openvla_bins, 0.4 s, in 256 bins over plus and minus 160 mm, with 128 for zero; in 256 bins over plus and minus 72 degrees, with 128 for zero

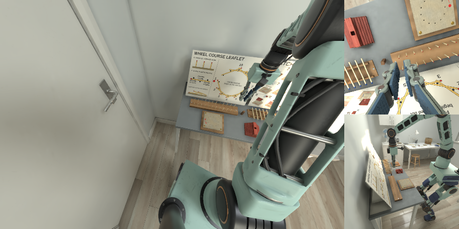R 393 -93 626, 0 55 83, -97 -21 14, 12. Camera 646, 0 -54 -84

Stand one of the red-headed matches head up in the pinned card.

150 146 164 128 127 127 22
